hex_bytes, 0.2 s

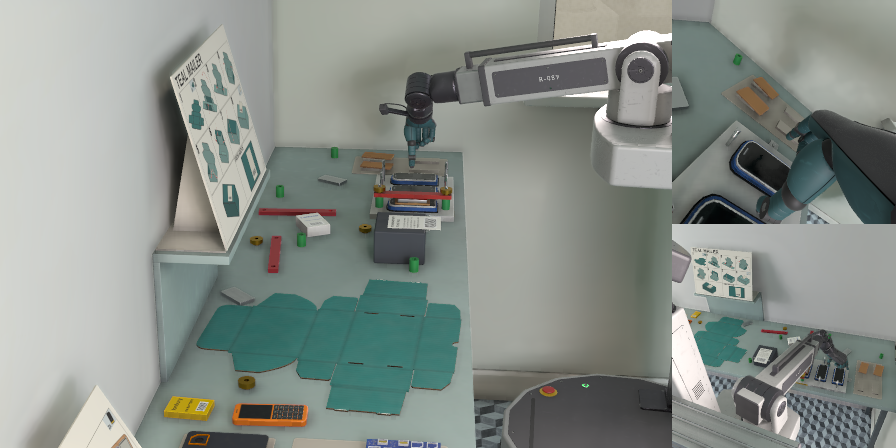R 196 855 2646, 0 100 0, 10 0 99, 55, tips 15 -3 122, 15 98 120, 6 36 87, -9 31 78, -18 32 70. Base. Camera 941, 0 37 93, 100 0 0

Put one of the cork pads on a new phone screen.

8B98F978480381F82C8AB80384A7CE8017C07E2800800800800800800800800800800800800
